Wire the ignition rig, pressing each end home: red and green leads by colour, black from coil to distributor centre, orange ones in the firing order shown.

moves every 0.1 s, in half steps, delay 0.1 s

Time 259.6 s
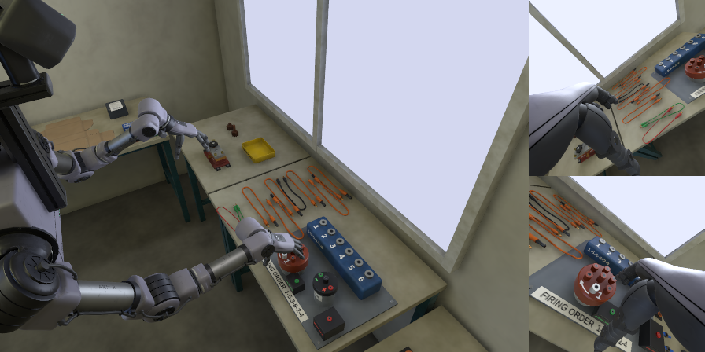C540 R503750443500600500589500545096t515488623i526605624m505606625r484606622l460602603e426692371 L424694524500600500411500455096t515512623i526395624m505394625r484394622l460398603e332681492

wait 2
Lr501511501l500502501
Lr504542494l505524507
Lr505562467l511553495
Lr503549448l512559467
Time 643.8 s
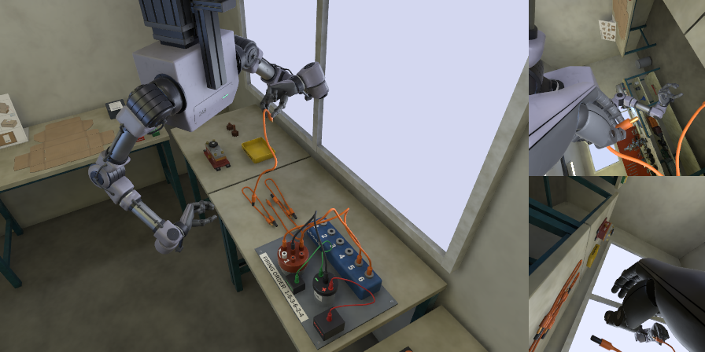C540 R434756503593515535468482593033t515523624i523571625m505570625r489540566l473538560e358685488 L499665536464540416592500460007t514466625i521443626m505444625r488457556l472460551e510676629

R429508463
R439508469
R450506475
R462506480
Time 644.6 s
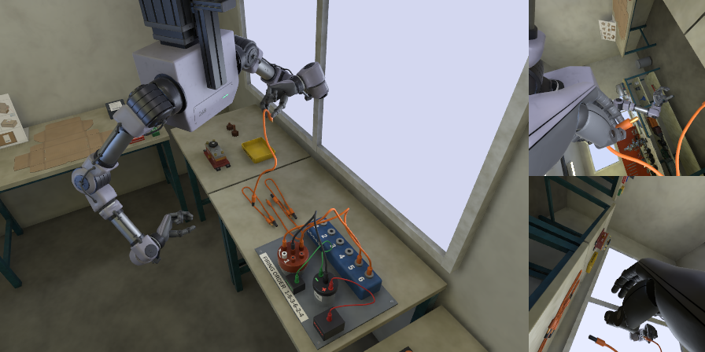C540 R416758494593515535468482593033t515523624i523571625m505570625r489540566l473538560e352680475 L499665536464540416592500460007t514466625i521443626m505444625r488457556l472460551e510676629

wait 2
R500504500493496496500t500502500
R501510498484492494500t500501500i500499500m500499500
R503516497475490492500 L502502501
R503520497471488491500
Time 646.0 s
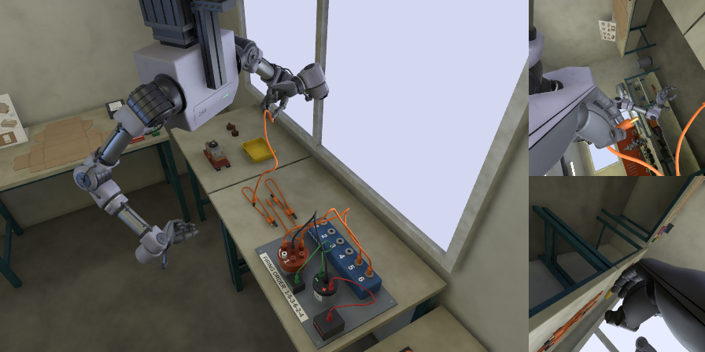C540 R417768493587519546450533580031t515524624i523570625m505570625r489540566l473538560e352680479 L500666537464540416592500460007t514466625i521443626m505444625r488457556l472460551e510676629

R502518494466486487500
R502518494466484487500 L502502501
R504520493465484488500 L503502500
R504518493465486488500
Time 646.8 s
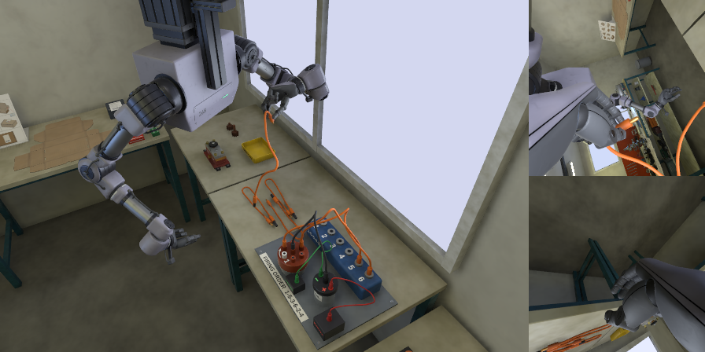C540 R417776489579529554446575538031t515524624i523570625m505570625r489540566l473538560e352679490 L500667537464540416592500460007t514466625i521443626m505444625r488457556l472460551e510675630

R505512491465486488500
R503512490465484488500 L500502500
R503510490464484490500 L500502500
R503510490462484492500 L502504501
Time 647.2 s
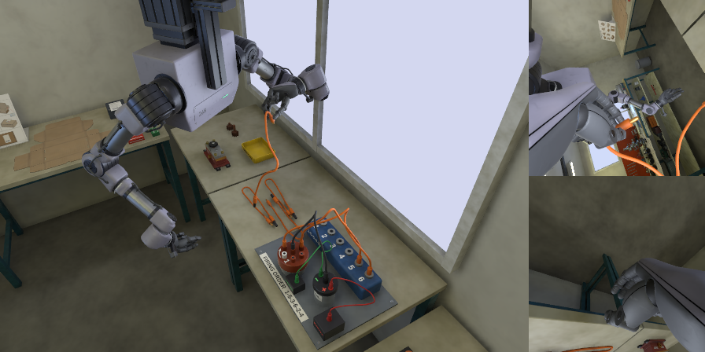C540 R418779487576536554450586512031t515524624i523570625m505569625r489540566l473538560e353678497 L501667537464540416592500460007t514466625i521443626m505444625r488457556l472460551e510676630

R505508488464484493500
R505508488465484491500 L502502501
R503506490464484493500 L500502500
R503504490464484493500 L502502501
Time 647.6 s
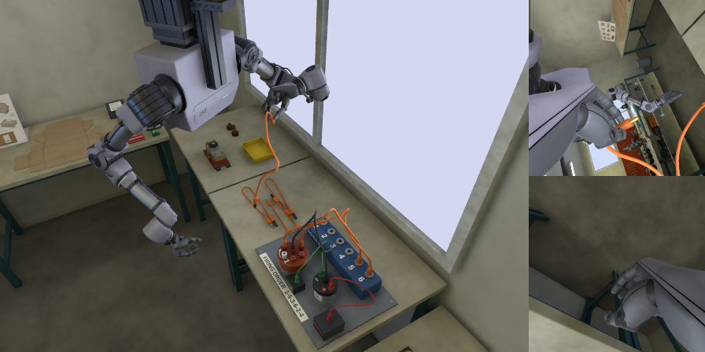C540 R419781485572544553455588488031t515524624i523570625m505569625r489540566l473538560e355677505 L501668537464540416592500460007t514466625i521443626m505444625r488457556l472460551e509675630

R506502490466482494500 L502502501
R508502488466482494500 L503504500
R505502488466482494500
R505500488464482496500 L500502500
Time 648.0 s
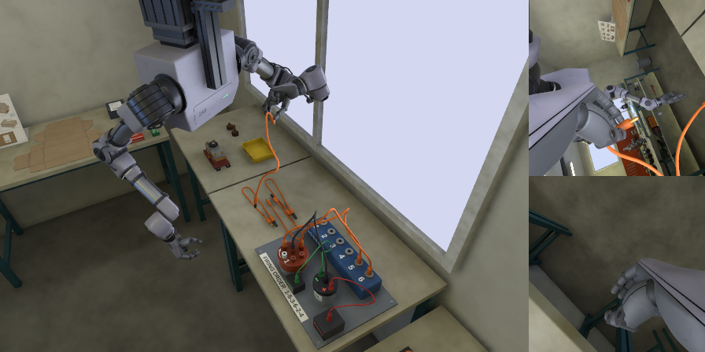C540 R419782483568553550463584461031t515524624i523570625m505569625r489540566l473538560e357676512 L501668537464540416592500460007t514466625i521443626m505444625r488457556l472460551e509675631

R508498488464482496500 L502502501
R509496487466480494500
R506494487466480494500 L503504500
R507492485466480494500
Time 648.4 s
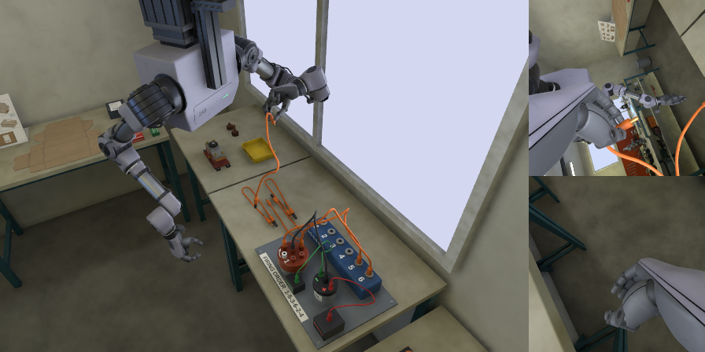C540 R421782480563563544475571434031t515524624i523570625m505569625r489540566l473538560e360675518 L502669537464540416592500460007t514466625i521443626m505444625r488457556l472460551e509675631

R509490487466480494500 L502504501
R512486484465480491500
R510484482467482490500 L502504501
R511480481466482487500
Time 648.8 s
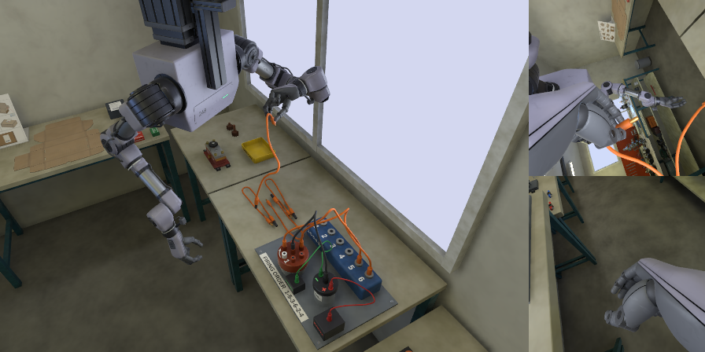C540 R422781476561570537488554416031t515524624i523570625m505569625r489540566l473538560e361673522 L502670538464540416592500460007t514466625i521443626m505444625r488457556l472460551e509675631

R513476479466484487500 L503504500
R515470479466486484500 L503504500
R517468483467486483500 L502504501
R519464484467486480500 L502504501
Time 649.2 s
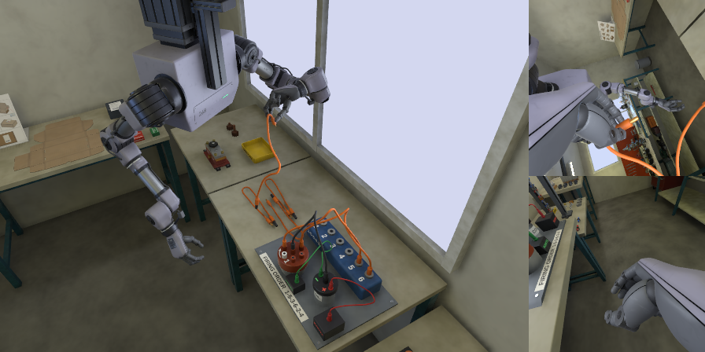C540 R425776472563572527503533406031t515524624i523570625m505569625r489540566l473538560e361672523 L502670538464540416592500460007t514466625i521443626m505444625r488457556l472460551e508675631

R518464489467486480500 L503504503
R516466490467484483500 L503504500
R517470496468482485500 L502504501
R518474497468482488500 L503504500
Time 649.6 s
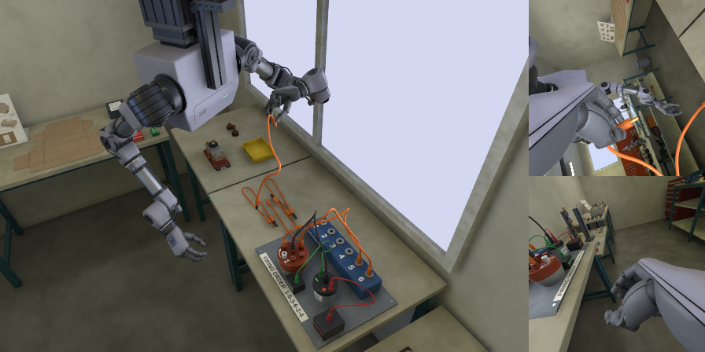C540 R429768469570569518517509402031t515524624i523570625m505569625r489540566l473538560e360671523 L503671538464540416592500460007t514466625i521443626m505444625r488457556l472460551e508675631

R517476502467480490500 L503504503
R517478504467478490500
R516482506468478491500 L500502500
R518484507468476491500 L500504500
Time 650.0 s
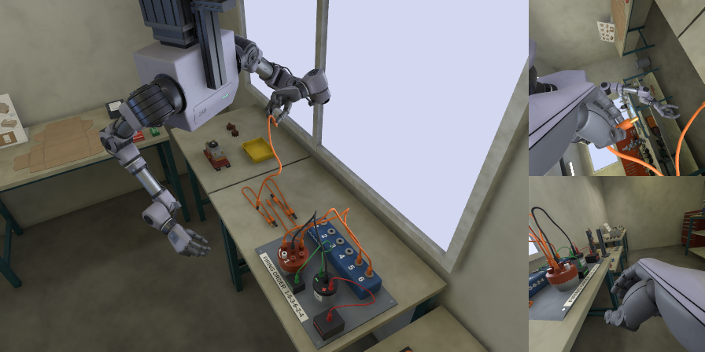C540 R432764469573567513528487405031t515524624i523570625m505569625r489540566l473538560e360672522 L503672538464540416592500460007t514466625i521443626m505444625r488457556l472460551e508675632

R518484507470476492500 L502504501
R518486510470476492500 L502502501
R516488512470478492500 L503502500
R518488513468476491500
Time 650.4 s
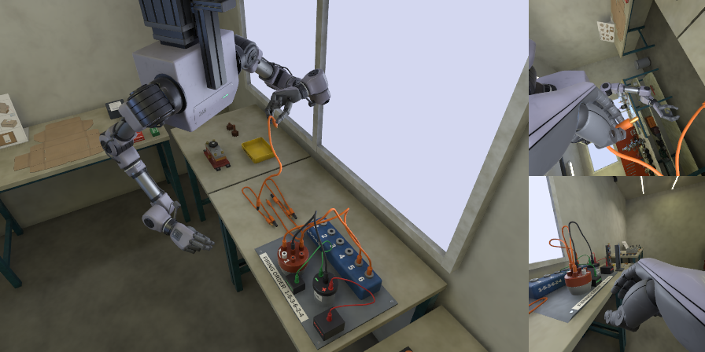C540 R436760471575566510544463418031t515524624i523570625m505569625r489540566l473538560e361674520 L503673538464540416592500460007t514466625i521443626m505444625r488457556l472460551e508675632

R517488514471476491500 L502502501
R517488514471476491500 L502502501
R517490514469476490500
R517490514469476490500 L500502500
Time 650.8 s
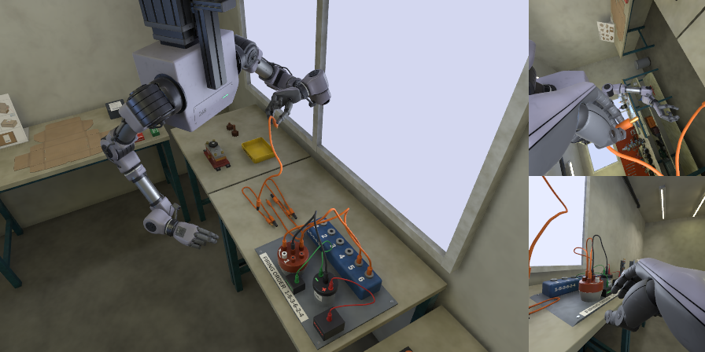C540 R440757473577563508553444437031t515524624i523570625m505569625r489540566l473538560e361677517 L504673539464540416592500460007t514466625i521443626m505444625r488457556l472460551e508675632

R517492514469478490500 L502502501
R517492514469478490500 L502504501
R517494514469476490500
R517494514469476490500 L500502500
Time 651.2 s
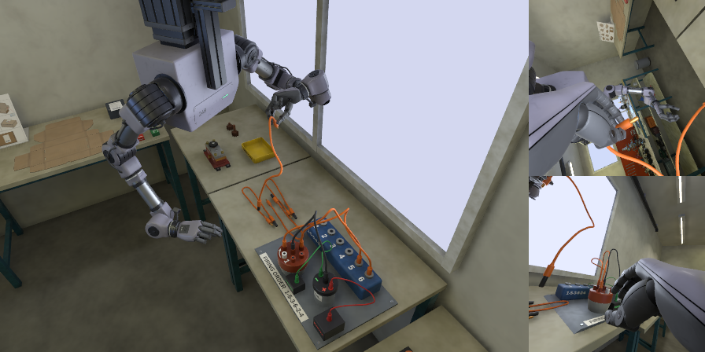C540 R443756476580559507556429457031t515524624i523570625m505569625r489540566l473538560e363681513 L504674539464540416592500460007t514466625i521443626m505444625r488457556l472460551e507675632

R517494517471476488500 L503502500
R517494517469476487500
R515494516471478488500 L503502500
R515496516469476487500
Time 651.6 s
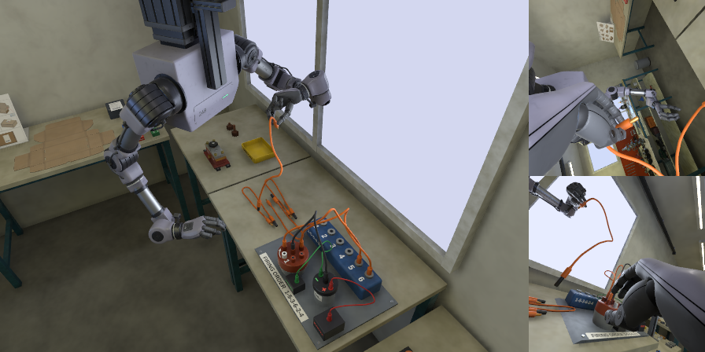C540 R447754480584554509555417486031t515524624i523570625m505569625r489540566l473538560e365684509 L504674539464540416592500460007t514466625i521443626m505444625r488457556l472460551e507675632

R517496517469476487500 L502502501
R517496514471476485500 L500502500
R515498516472478487500 L502504501
R514498515471478485500
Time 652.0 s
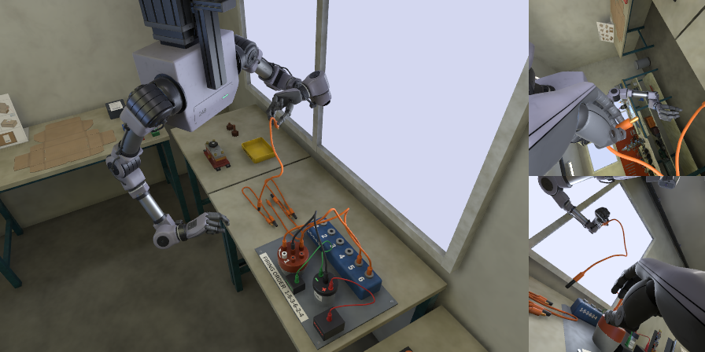C540 R450753483587548511546412513031t515524624i523570625m505569625r489540566l473538560e367688505 L504675539464540416592500460007t514466625i521443626m505444625r488457556l472460551e507675632

R515498516471476485500 L502502501
R514498515472476484500 L500502500
R514500515472478484500
R514500515472478484500 L500502500
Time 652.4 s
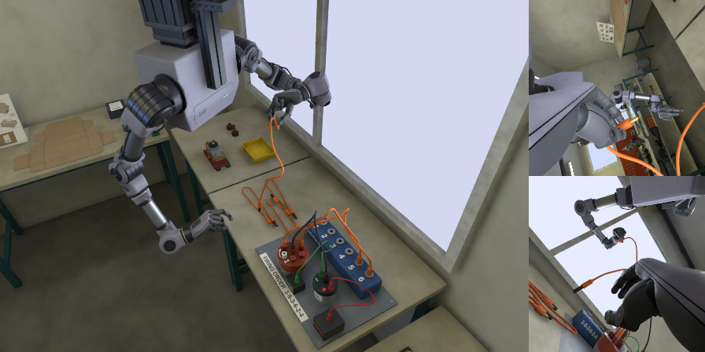C540 R453752487590541516533414538031t515524624i523570625m505569625r489540566l473538560e370692500 L505675539464540416592500460007t514466625i521443626m505444625r488457556l472460551e507675632

R515500513472476484500 L502502501
R515500513472476484500 L502502501
R515502513473478482500 L502502501
R514502512475478483500
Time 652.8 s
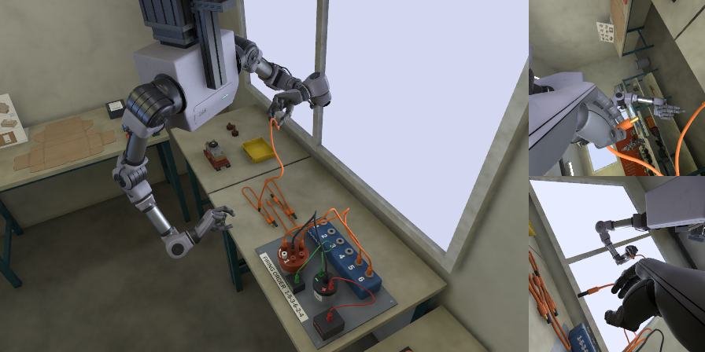C540 R456752490591534523515421559031t515524624i523570625m505569625r489540566l473538560e374695496 L505676539464540416592500460007t514466625i521443626m505444625r488457556l472460551e507675632

R510500506485486490500 L500502500
R503500503493494496500
hold
hold
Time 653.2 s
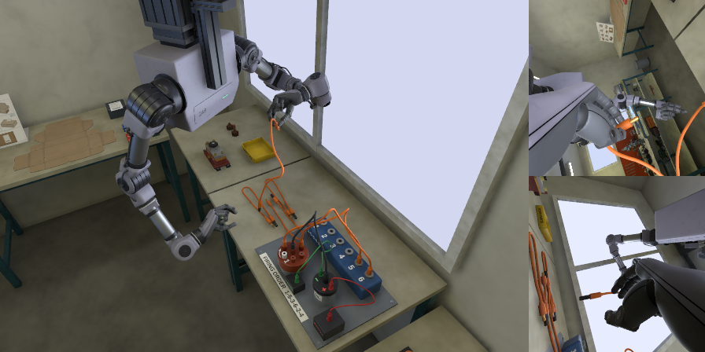C540 R459752492591530528502428569031t515524624i523570625m505569625r489540566l473538560e376697493 L505676539464540416592500460007t514466625i521443626m505444625r488457556l472460551e507675632

hold
R507500504491490492500
R512502508480482486500 L503502500
R516502509474478481500
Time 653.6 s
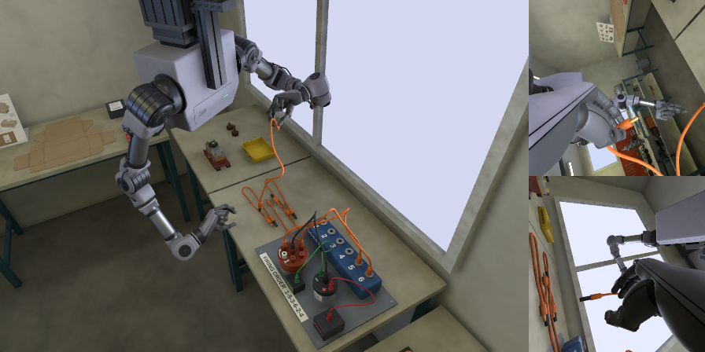C540 R458752492591529530499429571031t515524624i523570625m505569625r489540566l473538560e377697493 L505676539464540416592500460007t514466625i521443626m505444625r488457556l472460551e507675632

R514502512473476479500 L502502501
R515504510473476479500 L502502501
R518504510473476479500 L502502501
R516504509476476482500 L500502500
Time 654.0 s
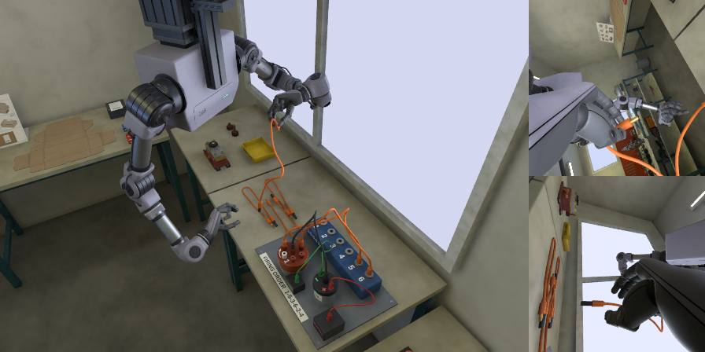C540 R462752495589523539478445581031t515524624i523570625m505569625r489540566l473538560e381700489 L505677539464540416592500460007t514466625i521443626m505444625r488457556l472460551e507675632

R513502509479478482500 L500504500
R513502506479480482500
R513502506480482483500 L502502501
R512502505483482486500
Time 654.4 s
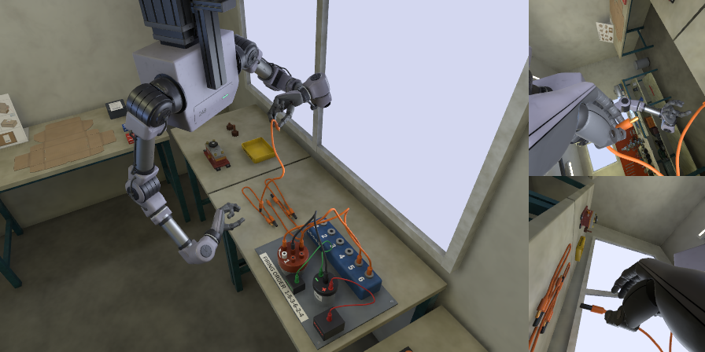C540 R464753497585518549459463584031t515524624i523570625m505569625r489540566l473538560e386702486 L505677539464540416592500460007t514466625i521443626m505444625r488457556l472460551e506675632

R510502506485484487500 L502502501
R509502502486486488500
R509502502491488489500
R506502502492490491500
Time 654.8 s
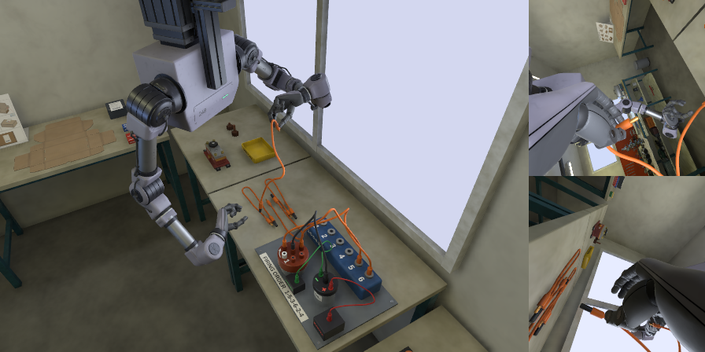C540 R466753498581516557447477582031t515524624i523570625m505569625r489540566l473538560e389703484 L506678540464540416592500460007t514466625i521443626m505444625r488457556l472460551e506675632

R506500502492494493500
R502500501495496496500 L500500500
hold
R500500500
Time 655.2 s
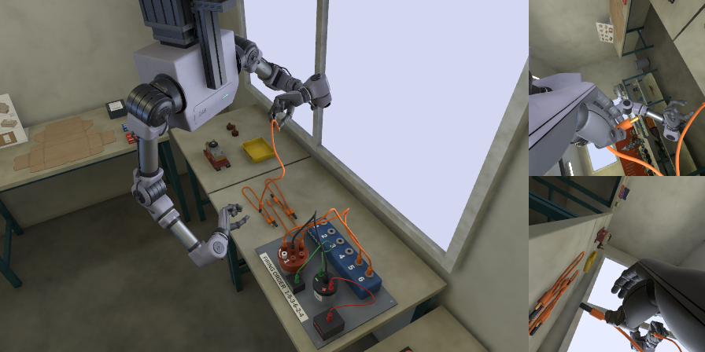C540 R467753499579515560442484580031t515524624i523570625m505569625r489540566l473538560e391703484 L506678540464540416592500460007t514466625i521443626m505444625r488457556l472460551e506675632

hold
hold
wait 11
R513500509500502500500
R527498521499504502500
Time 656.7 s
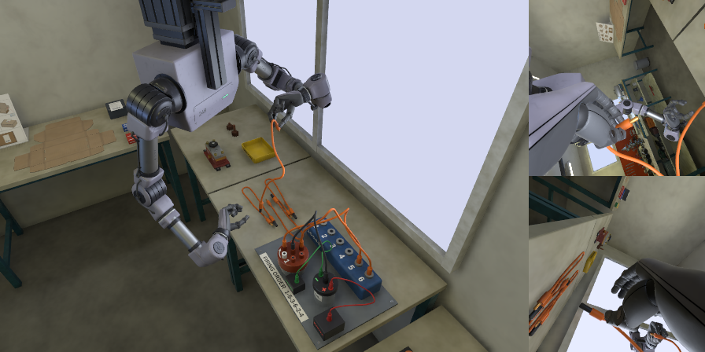C540 R467753499578514560442484580031t515524624i523570625m505569625r489540566l473538560e391703484 L506678540464540416592500460007t514466625i521443626m505444625r488457556l472460551e506675632

R541498532500506503500
R544498535500506503500
R545498533500506500500
R544498532
